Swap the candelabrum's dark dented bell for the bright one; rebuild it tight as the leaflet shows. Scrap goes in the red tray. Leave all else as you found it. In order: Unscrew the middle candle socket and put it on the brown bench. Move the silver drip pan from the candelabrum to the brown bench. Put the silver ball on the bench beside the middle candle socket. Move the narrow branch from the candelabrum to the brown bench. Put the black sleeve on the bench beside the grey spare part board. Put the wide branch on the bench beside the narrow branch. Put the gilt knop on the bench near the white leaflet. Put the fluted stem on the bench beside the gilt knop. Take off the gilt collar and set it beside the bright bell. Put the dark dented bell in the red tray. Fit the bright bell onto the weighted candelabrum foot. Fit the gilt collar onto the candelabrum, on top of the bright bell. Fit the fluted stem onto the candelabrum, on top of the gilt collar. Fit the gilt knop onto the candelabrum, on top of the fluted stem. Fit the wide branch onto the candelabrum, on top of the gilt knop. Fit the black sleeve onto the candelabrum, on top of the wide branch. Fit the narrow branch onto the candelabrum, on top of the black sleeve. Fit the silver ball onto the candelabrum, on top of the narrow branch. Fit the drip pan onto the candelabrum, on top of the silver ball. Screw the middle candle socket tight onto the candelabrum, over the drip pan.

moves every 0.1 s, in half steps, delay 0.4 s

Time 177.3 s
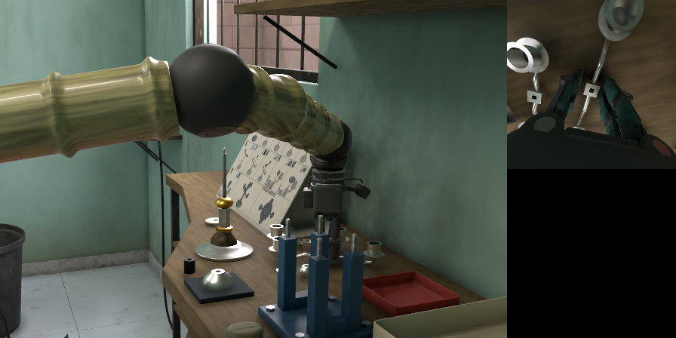C511 R538601553500600500488500401039e486512448

R439420491497492480503e483426460
R420436487497490475506e479424456
R410448489498490471500e476424460
R404454489497490469506e473424468
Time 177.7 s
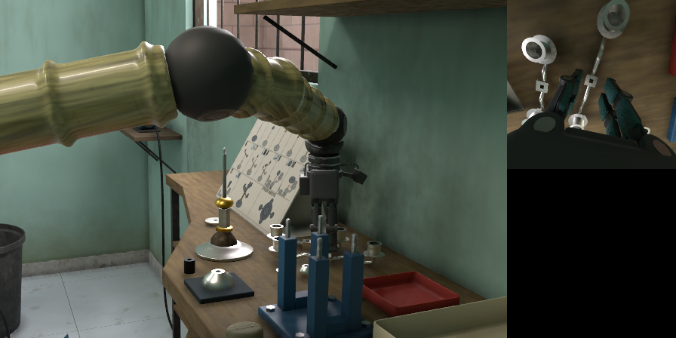C511 R535591552504600500490500401039e485507446

R402458490497488469500e471426479
R401464492499486468504e470432488
R400468495501486468500e467434497
R399470498500488466500e467436510
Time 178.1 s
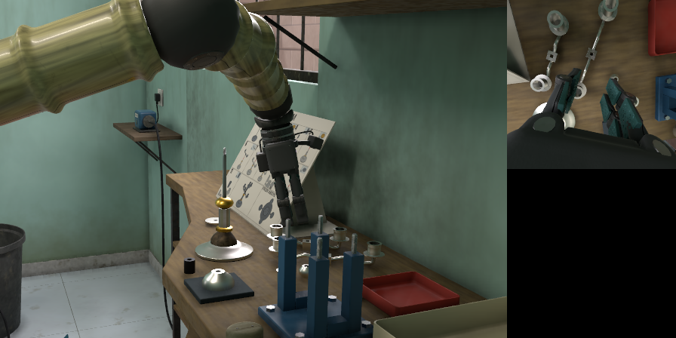C511 R515577549527596500498501400053e480487436

R401470503501488468500e468442527
R402472513501488470500e468446540
R408474528502490471500e469454561
R421476547503492473500e470464580
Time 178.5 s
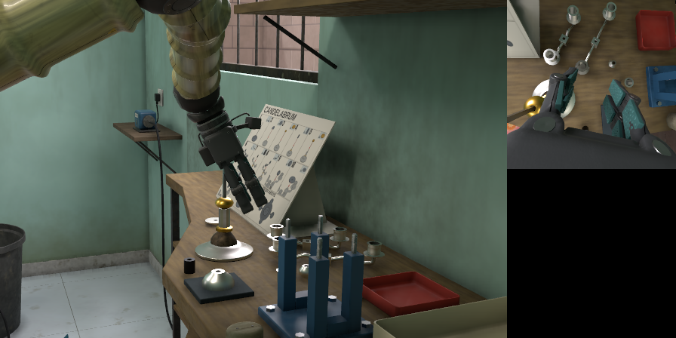C511 R494570547551586504508500400057e473472434

R458488569502492478500e478482589
R494498579501492480500e486498589
R517510562501494487500e496510563
R524514536501496491500e503514535
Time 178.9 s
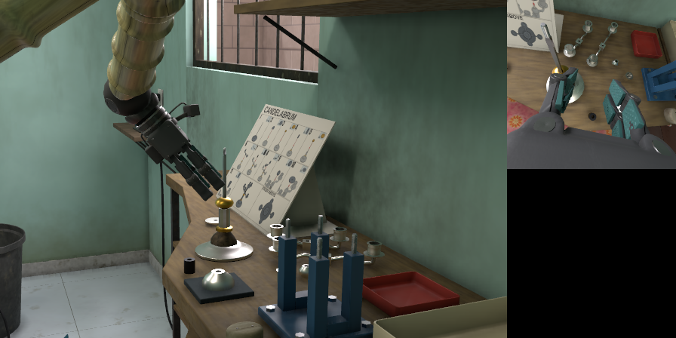C511 R476564551566574510515500401057e468464442

R516508515
R506504504502500499500
hold
hold
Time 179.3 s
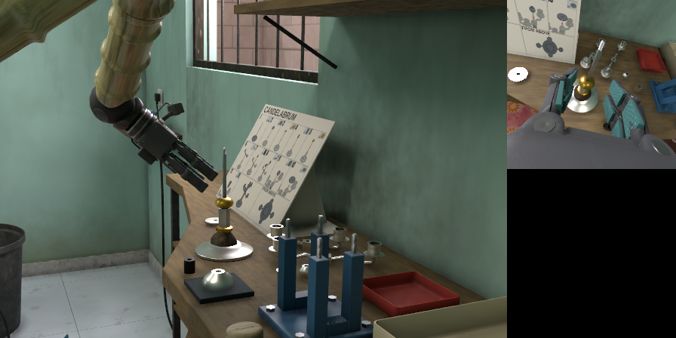C511 R475565565574565514519499402057e464462459

R513508500
R525518503
R536528506
R541534506e516530503
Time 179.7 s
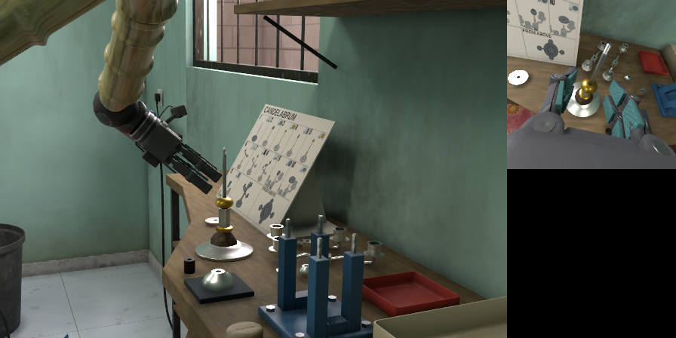C511 R476566566575564515520500402057e464464461

R536532506e518530502
R529524504e511522502
R514510503
R503504501
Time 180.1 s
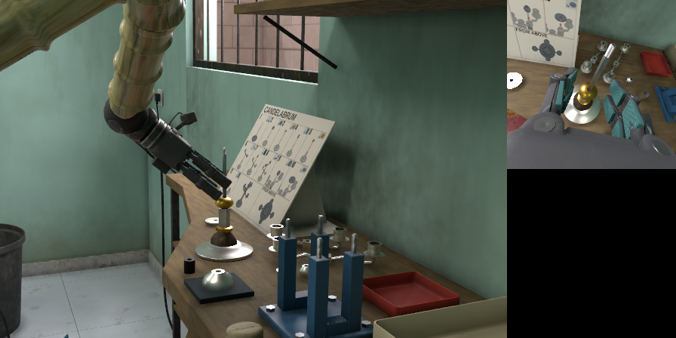C511 R482570567575564515520500402057e466466461

hold
R500500500500500500478
hold
hold
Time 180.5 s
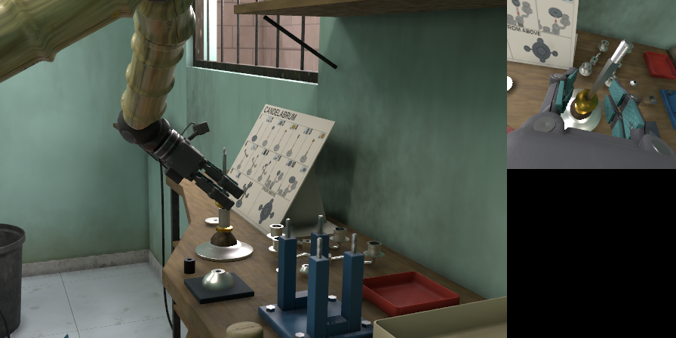C511 R487574568575564515520500402057e468470462

hold
R500496500
R500480500500500500495
R500460500e491478486
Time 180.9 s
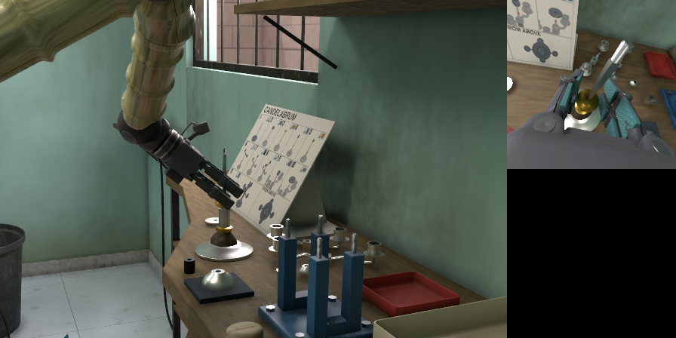C511 R487574568575565515520500402038e468470462

R498434501e486468475
R500414500e480458469
R500404500e475452467
R500402500e473454468
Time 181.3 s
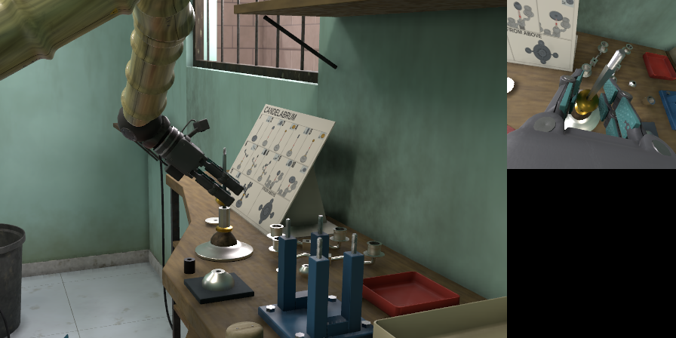C511 R487572568575564515520500402038e468469461

R500404500e474458469
R501410504e476464477
R507438523499498498500e485480499
R511472547499496498500e495498527
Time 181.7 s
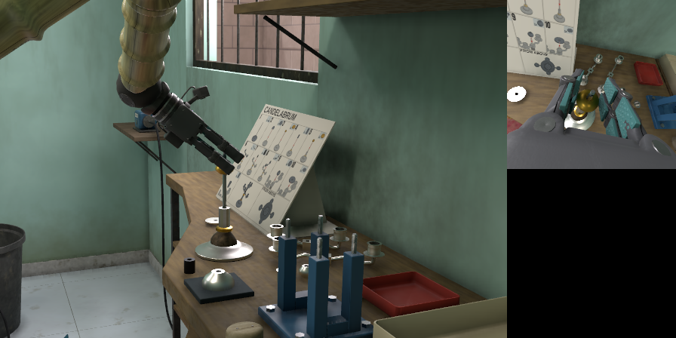C511 R487554568575565515520500402038e464461455

R517518568500492500500e507522553
R519552578500490500500e516538565
R518576570502488499500e520550565
R515586563502486499500e524554557
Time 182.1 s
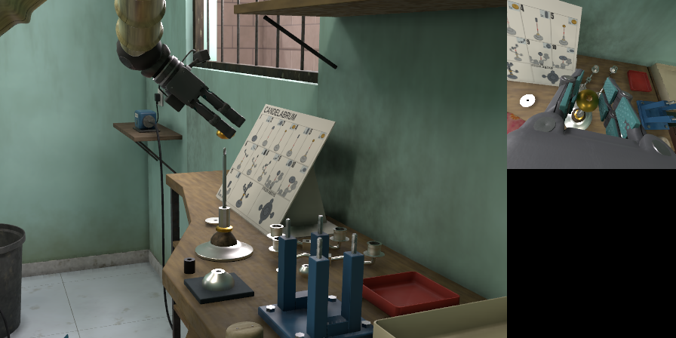C511 R488537571575564516521500402038e459454451

R512592553502486499500e525558548
R511596545502486499500e524560542
R507604536500484500500e525562538
R504604528500486500500e525562531
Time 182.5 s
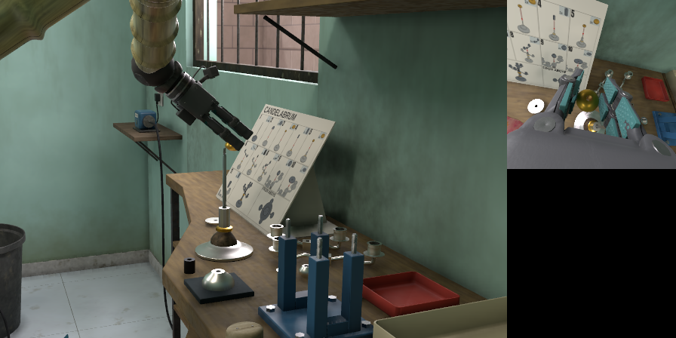C511 R492551588573565522529500404038e463464467

R501606521502486499500e524566529
R502606516502488499500e523566526
R502600510500490500500e520562520
R500588504500492500500e517556517
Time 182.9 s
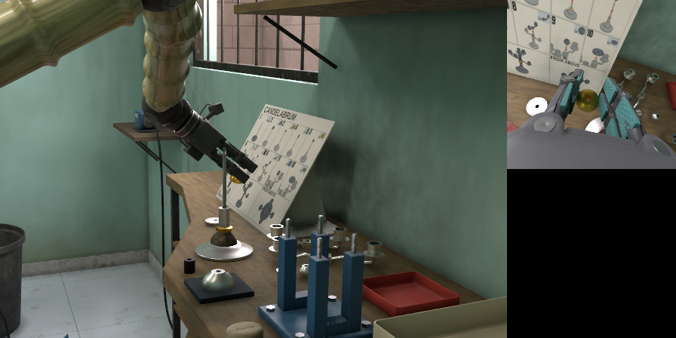C511 R494570595571565528537500407038e466473473

R498564501e511540513
R497542499e507528508
R497520499
hold
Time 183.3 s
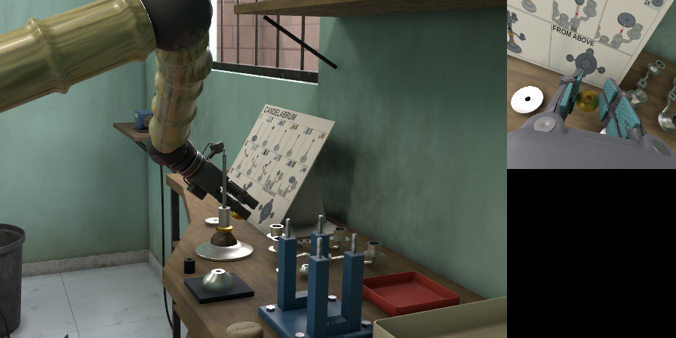C511 R494591599569564533544500410038e471487479

hold
R500500500500500500519
hold
hold
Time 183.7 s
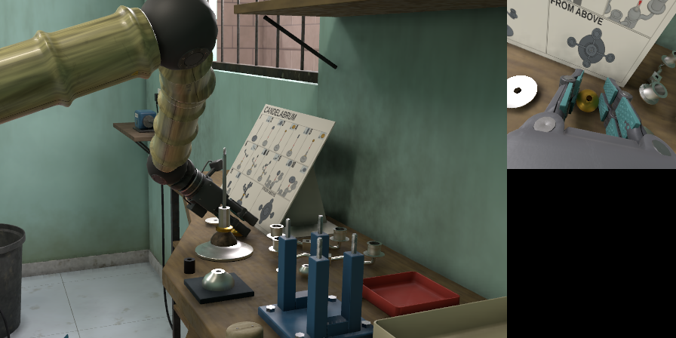C511 R494599599569564534545500411038e472493481

hold
R498498501
R490490497
R479480491
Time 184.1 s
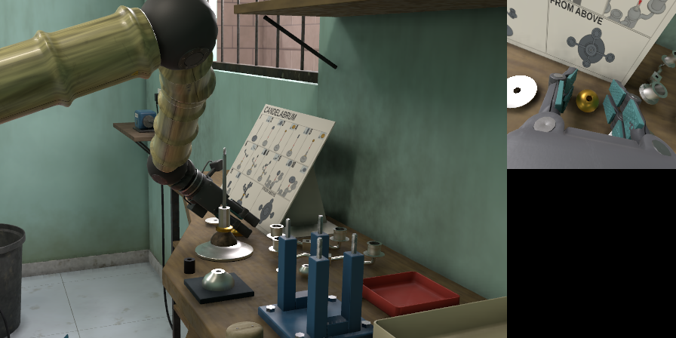C511 R494599599569564534545500411057e472493481

R463464482
R448452475500502500500e491458482
R439440468500506500500e487452482
R436438460500512500489e483448483
R437436453500516500500e477444485
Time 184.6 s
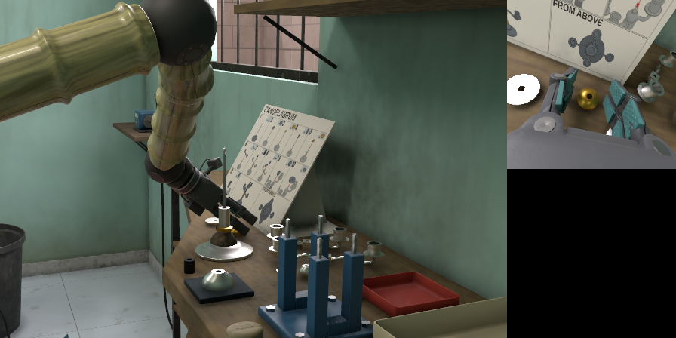C511 R491596597569564534545500411057e471489480

R443438445498518501486e478444481
R452442435498520501500e481448473
R465448424498522501500e485454465
R489466419500520500500e493466453
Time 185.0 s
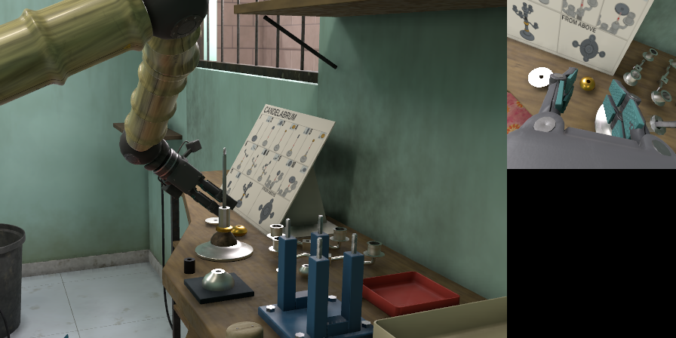C511 R478584589570564531540500408048e468478476

R511484421500516500500e502480448
R527506447498512501500e508498465
R529514476e510508486
R518512496
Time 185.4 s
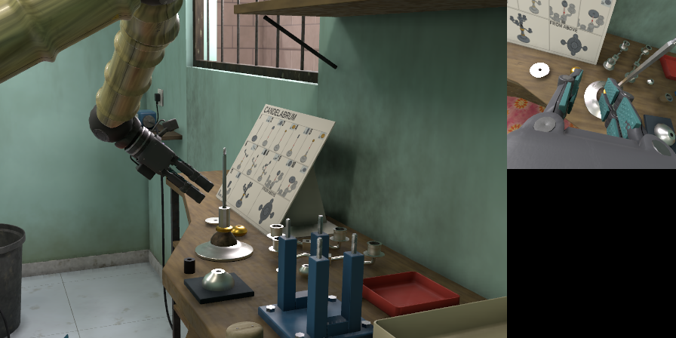C511 R469572574574564521527500404041e465468467

R504504500
hold
R500500500
R503502501
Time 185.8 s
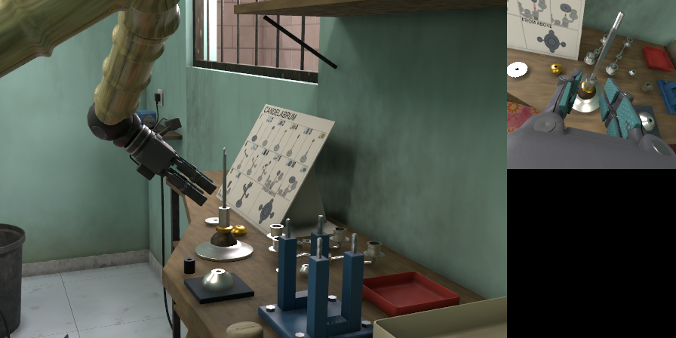C511 R474573565575564516521500402041e467469463

R513512501
R526522505
R540534509e515528505
R547542510e518536504
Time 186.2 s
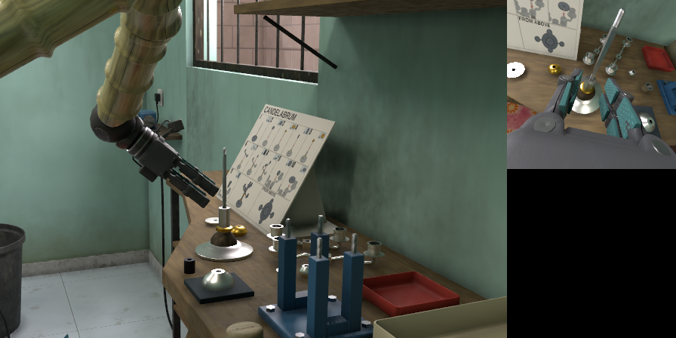C511 R475573565575564515520500402041e467469463

R543538507e516532503
R534528504e511524502
R518514502
hold
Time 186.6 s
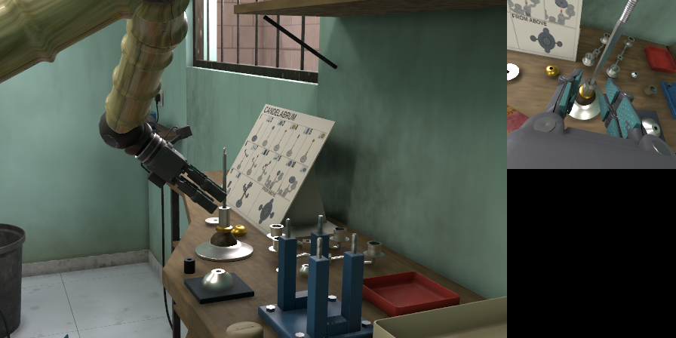C511 R481579567575564515520500402041e470474464

hold
R498498501500500500478
hold
hold
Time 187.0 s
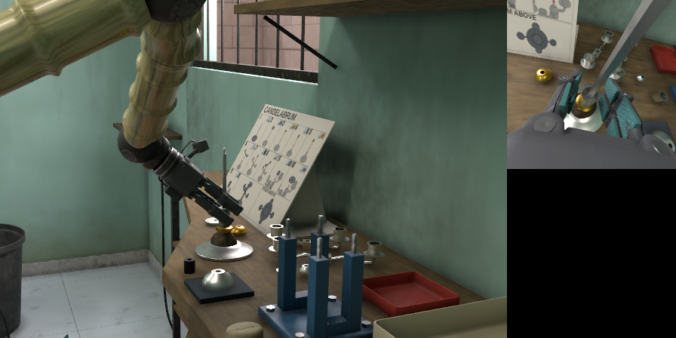C511 R487584568575564515520500402041e471477464

hold
R500498500
R500482500500500500495
R500460500
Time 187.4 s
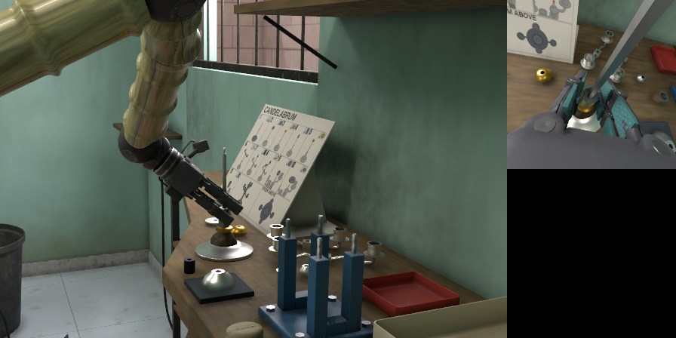C511 R487584568575564515520500402023e471477464

R497434499e487464477
R497414499e484456468
R500404500e479452467
R500402500e475452469
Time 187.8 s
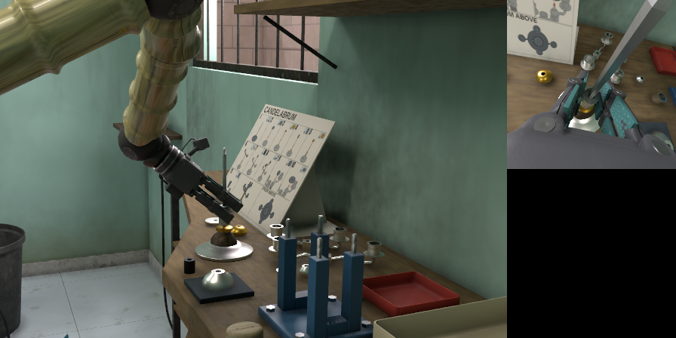C511 R487581568575564515520500402023e471476464

R500402500e475452467
R500404500e474456469
R500406500e474458471
R499412503e476464477
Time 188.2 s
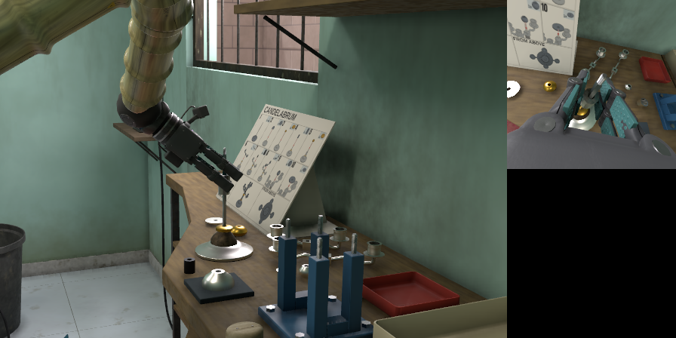C511 R487563568575564515520500402023e467467458

R489436521e479474506
R478474543e484488538
R468516561e490506570
R462550570e496522587
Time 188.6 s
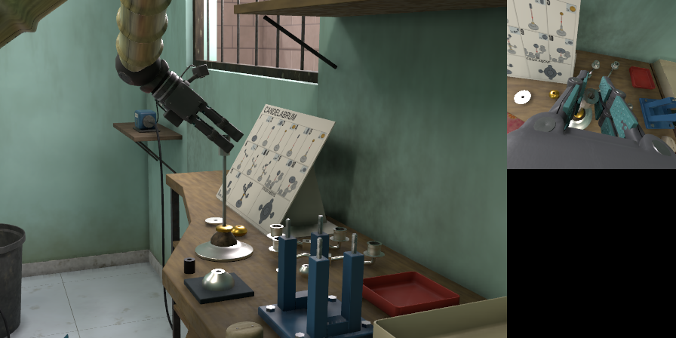C511 R487540568575565516521500402023e461455450

R465574565e502534591
R470584556e504540584
R475592546e507546574
R477596541e508552572
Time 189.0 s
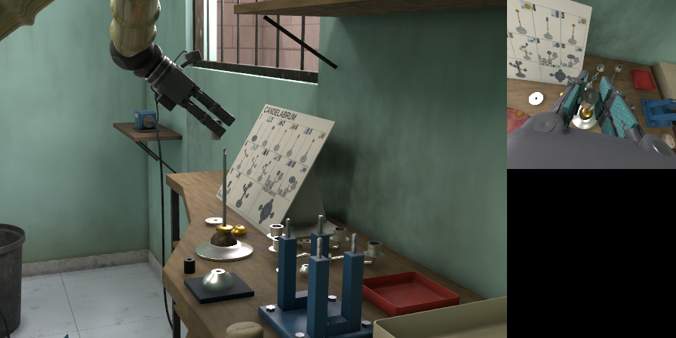C511 R481540577575565515520500402023e459455457

R482598532e509554565
R486602525e509556559
R487604518e511560551
R490602514e511562545
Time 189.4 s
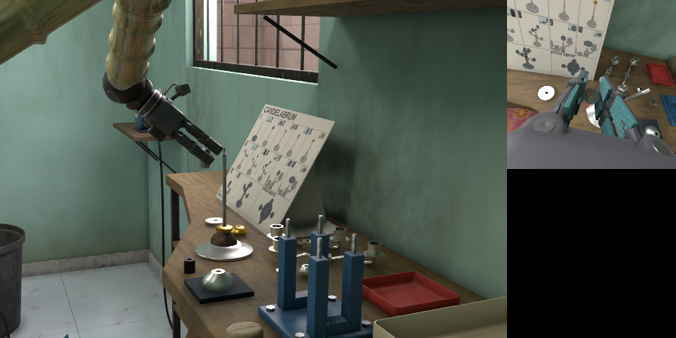C511 R475559589575564515520500402023e459463476

R493594509e510558539
R497582503e509550531
R498560501e508538521
R499542498e505528513
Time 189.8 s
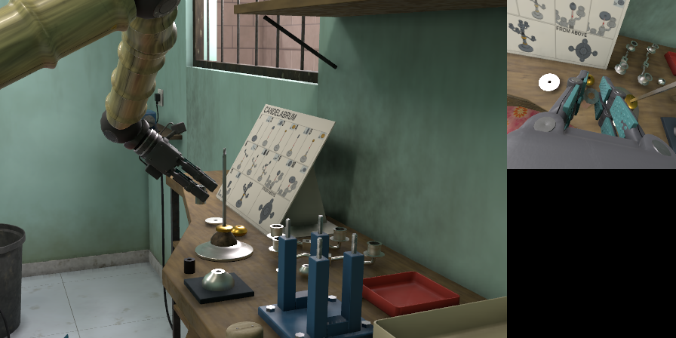C511 R472584594575564515520500402023e461479491

R500518500
hold
hold
R500500500500500500518
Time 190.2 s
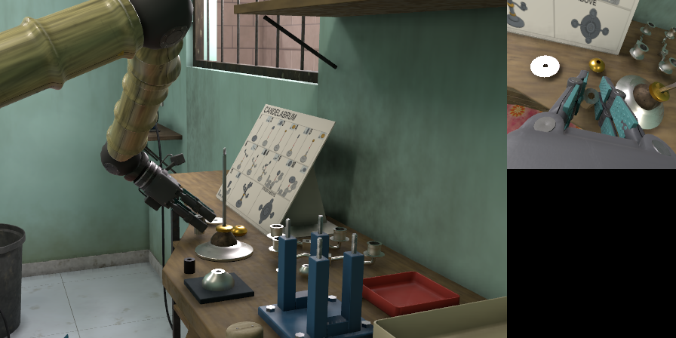C511 R472598595575564515520500402023e462487496

hold
hold
hold
R497498499
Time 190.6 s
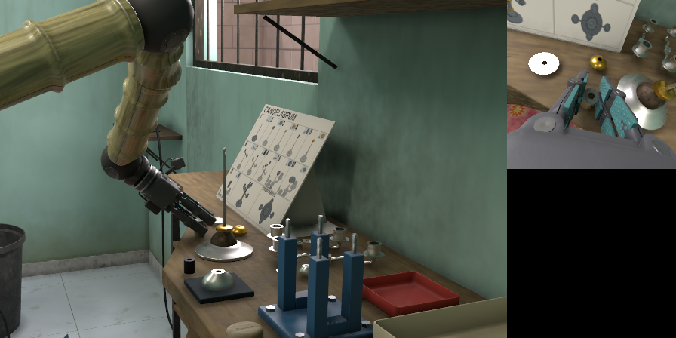C511 R472598595575564515520500402026e462488497

R490494497
R482484496
R466470496
R453456490e488470496
R455446472e492460479
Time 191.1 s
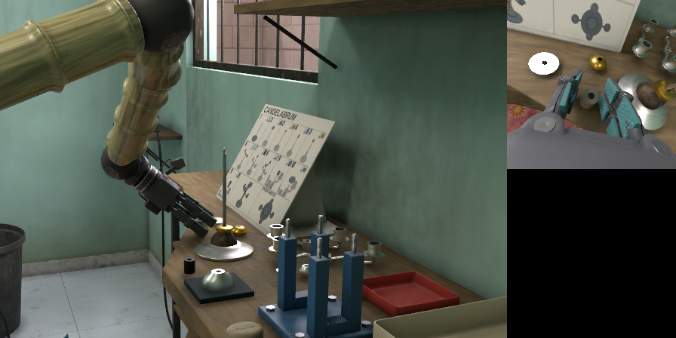C511 R472598595575564515520500402041e462487497

R467440453500502500508e496450461
R487438437e501446440
R502442425500500500512e507448423
R520448418e513454410
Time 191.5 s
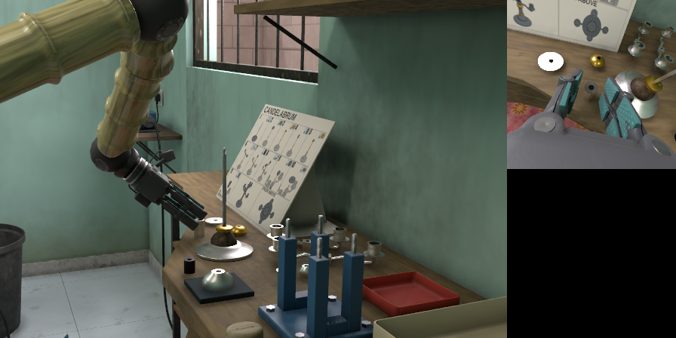C511 R465592593575564516521500402041e460483496

R538462419e515466409
R554484433e519484420
R563506451e522502438
R555518475e518512468
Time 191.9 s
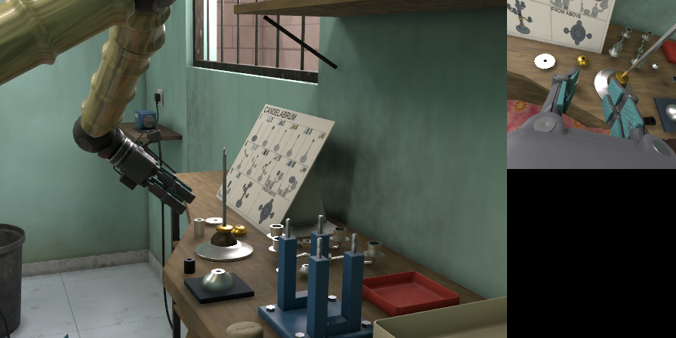C511 R461580581575564516520500402053e461472484

R538520492e513516489
R517510500
hold
R500500500
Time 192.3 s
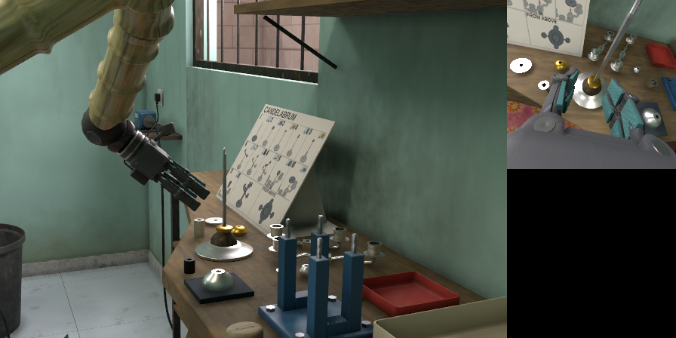C511 R473576566575564516520500402053e466468466

hold
R501502502
R510508503
R520518503
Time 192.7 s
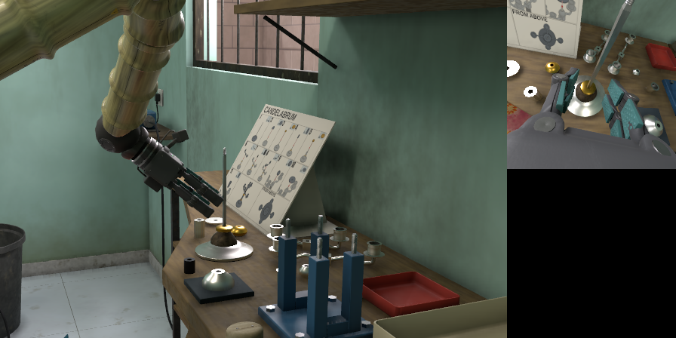C511 R477578566575564516520500402053e467470465

R534530506e512526504
R541536508e517532504
R536532506e514528503
R525522503500500500500e510518503
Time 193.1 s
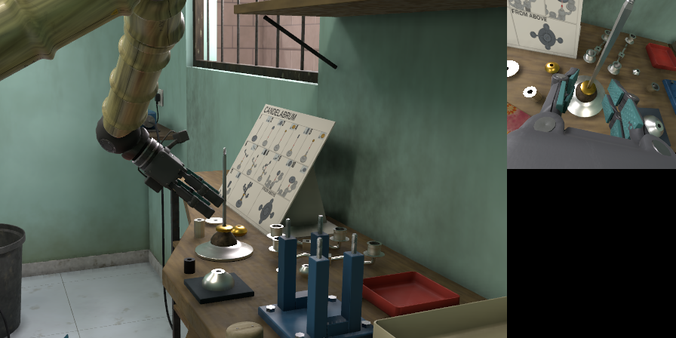C511 R478579566575564516520500402053e467470466

R513510501
hold
hold
R498500501500500500478
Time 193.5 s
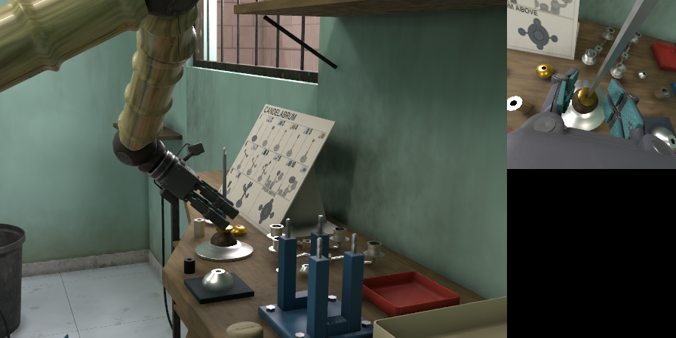C511 R486586568575564515520500402053e470477467

hold
hold
hold
hold
hold
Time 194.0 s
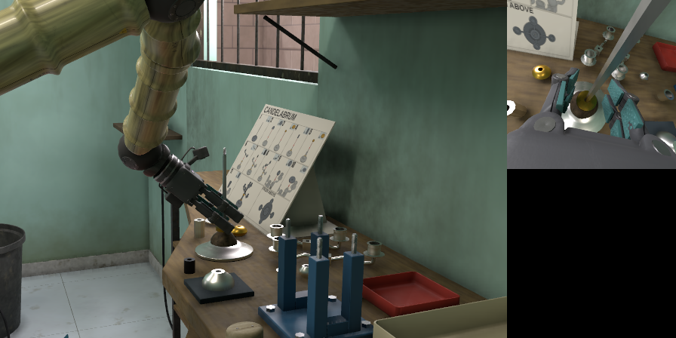C511 R487587568575564515520500402053e470477467

hold
hold
R500496500500500500494
R500480500
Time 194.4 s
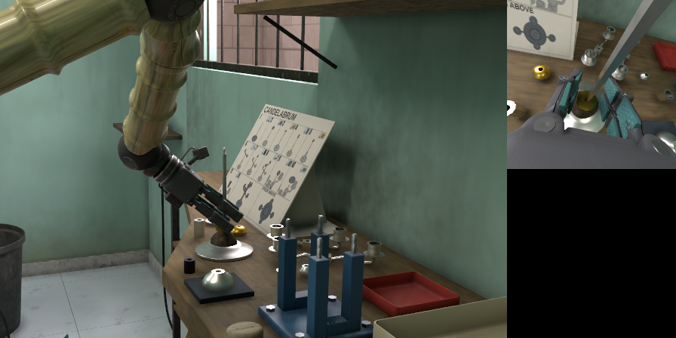C511 R487587568575564515520500402035e470477467

R500456500e490476485
R498428501e484460474
R500408500e479450467
R500400500e475446467
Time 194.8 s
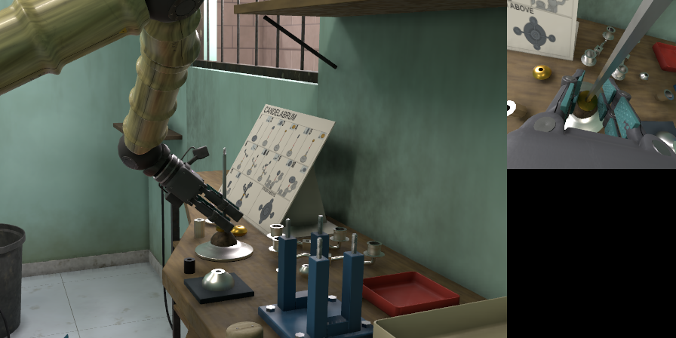C511 R487586568575564515520500402035e470476467

R500400500e474448465
R500398500e472450466
R500400500e473454468
R500402500e473456468
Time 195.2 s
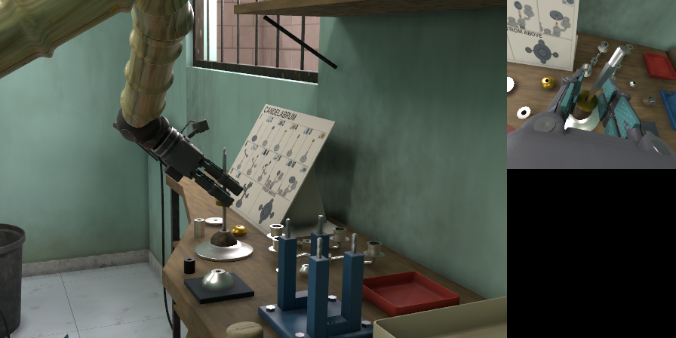C511 R487568568575564515520500402035e466466460

R501406497e475460467
R510434477e484474459
R522470455e499490445
R532516437e513510439
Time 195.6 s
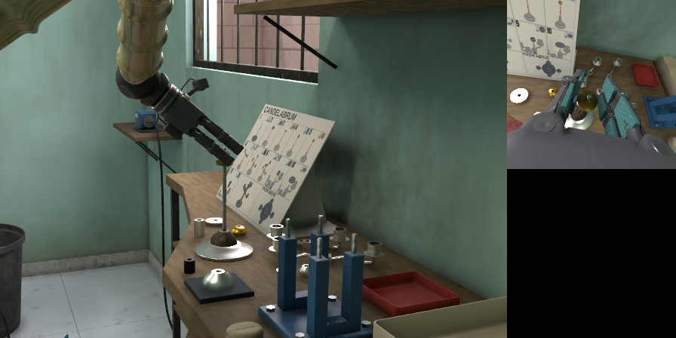C511 R487547568575564516520500402035e460456452

R535550427e523524436
R531574430500494500500e528536438
R526584439498486501500e532544437
R521592449498476501500e535554433
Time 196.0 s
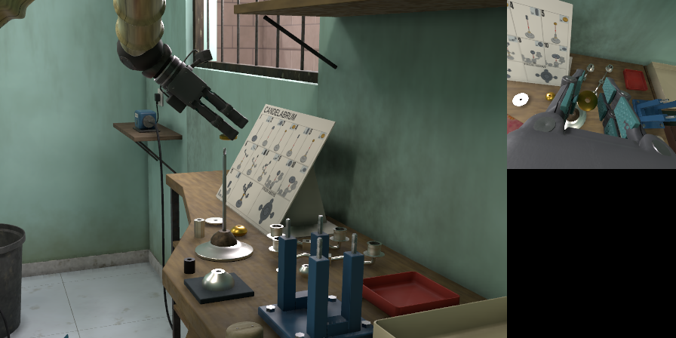C511 R490538561575564516520500402035e459452445

R519598459500468500500e535562429
R515600467500464500500e534568432
R511602472500462500500e534574436
R506602481500464500500e533576445
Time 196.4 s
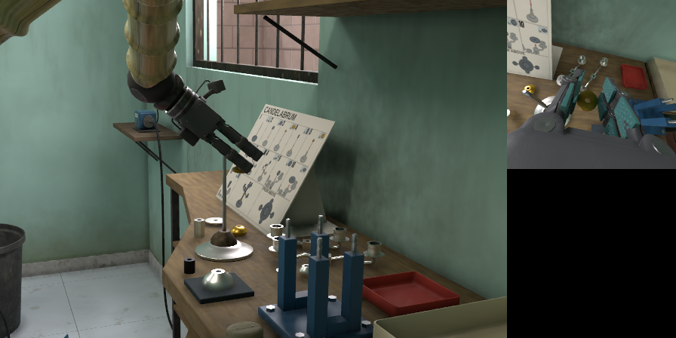C511 R497554547574565520527500404035e465459431

R505604485501466502500e530578455
R503598492501472502500e528574466
R500586496502478499500
R500562500
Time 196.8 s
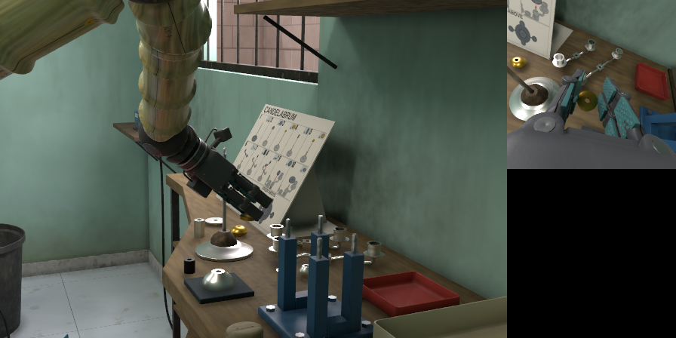C511 R500576541566564539551499414035e472474418

R500540500500496500500
R499520503
hold
hold
